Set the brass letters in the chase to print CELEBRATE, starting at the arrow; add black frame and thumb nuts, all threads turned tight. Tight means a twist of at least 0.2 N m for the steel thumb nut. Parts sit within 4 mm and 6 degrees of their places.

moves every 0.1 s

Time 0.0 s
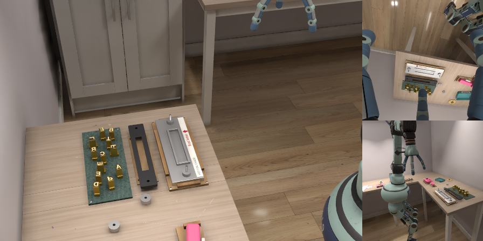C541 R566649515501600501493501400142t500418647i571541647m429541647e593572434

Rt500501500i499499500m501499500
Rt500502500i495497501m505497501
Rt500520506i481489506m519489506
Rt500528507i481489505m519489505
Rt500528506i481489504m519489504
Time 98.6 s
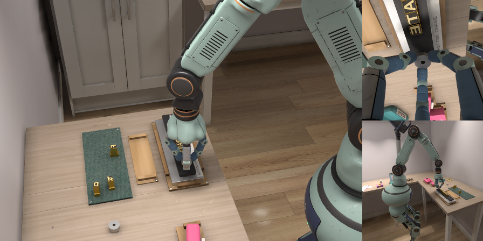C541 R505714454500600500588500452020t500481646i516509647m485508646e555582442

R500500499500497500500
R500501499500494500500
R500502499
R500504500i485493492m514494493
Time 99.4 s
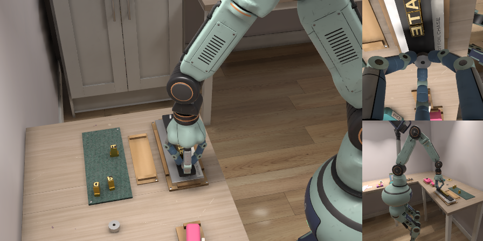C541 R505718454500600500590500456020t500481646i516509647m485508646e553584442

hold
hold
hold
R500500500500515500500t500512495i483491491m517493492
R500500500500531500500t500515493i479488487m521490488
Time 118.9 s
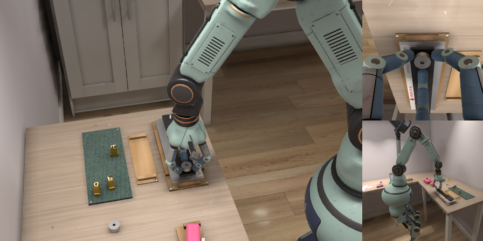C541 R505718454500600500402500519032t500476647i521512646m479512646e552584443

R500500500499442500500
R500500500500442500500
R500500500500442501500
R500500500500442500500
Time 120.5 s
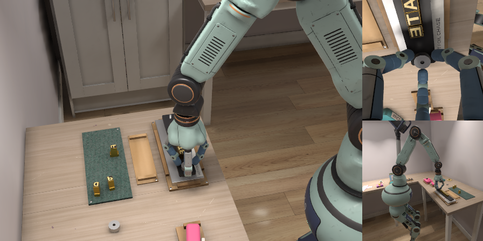C541 R505719454500600500590500456032t500476647i521512646m479512646e553584443

hold
R499500500500501500500t500505500i496498500m504497500
hold
R500500500500503500500t500505500i496498500
R500500500500506500500t500505500i496497500m504498500
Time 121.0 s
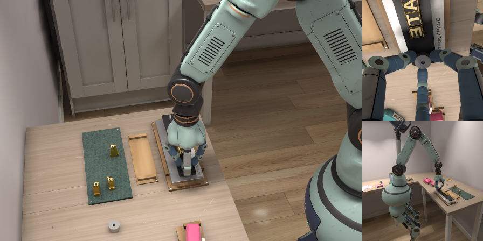C541 R505719454500600500589500454025t500480647i518511647m482510647e552584443

R500500500500516500500t500501500i500499500m504498500
R500500500500530500500t500503498i496498498m504498498
R500500500500543499500t500510495i487494493m511492493
R500500501500553499500t500513493i483492491m514489491
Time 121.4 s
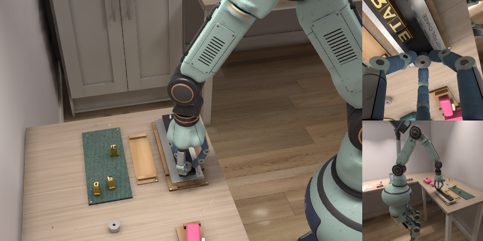C541 R505719454500600500562500421022t500481647i517509646m485511646e552584443

R500500501500557500500t500515493i482491490m515488490
R500500500501558500500t500515493i482490490m517487490
R500499500500558500500t500517492i480488488m519486488
R499499500500558500500
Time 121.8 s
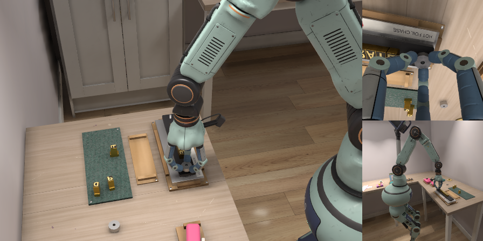C541 R505719454500600500479500402020t500482646i516510646m485510646e552584443

R500500500500558499500m518486488
R500499500500558499500
R500499500500558500500
R500500500500559500500
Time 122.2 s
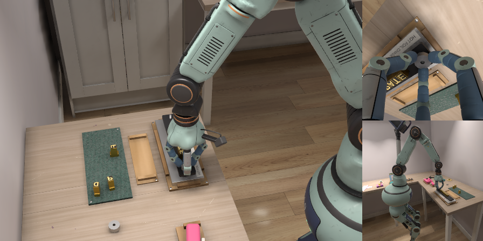C541 R505719454500600500411500454019t500482646i516509646m485510646e552584443

R500500500500559500500
R500499500500557500500
R500499500500557500500i481489489m517485488
R500500500500558500500
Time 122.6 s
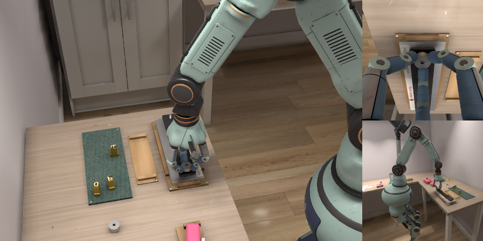C541 R505719454500600500408500539019t500482646i515509646m485510646e552584443

R500500500500559500500
R500499500500559500500
R500499500500558500500
R500500500500559500500
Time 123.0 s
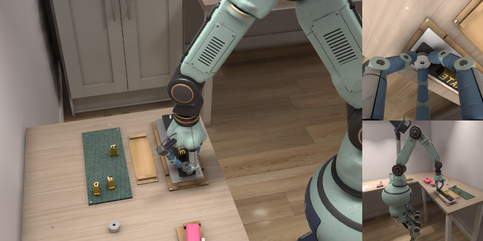C541 R505719454500600500474500596019t500482646i515509646m485509646e552584443

R499500500500558500500
R499499500500557499500
R500499500500558499500
R500500500501559500500
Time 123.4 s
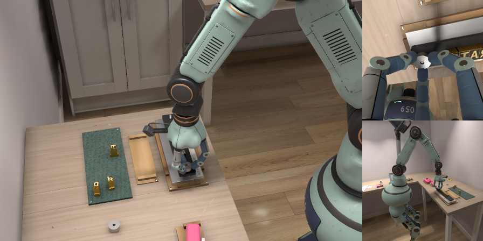C541 R505719454500600500557500582019t500482646i515510646m485509646e552584443

R499500500501559500500
R499499500500555500500i483488490m518485488
R499499500500548500500
R499500500500535500500
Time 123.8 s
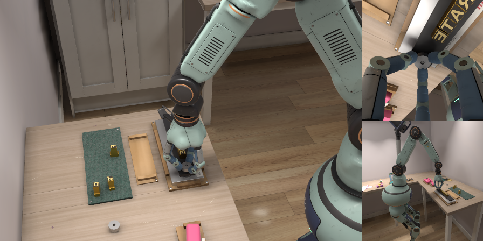C541 R505719454500600500599500514020t500482646i515510646m484509646e552584443

R499500500500520500500
hold
hold
R499499500500498500500t500513493i487490492m514488491
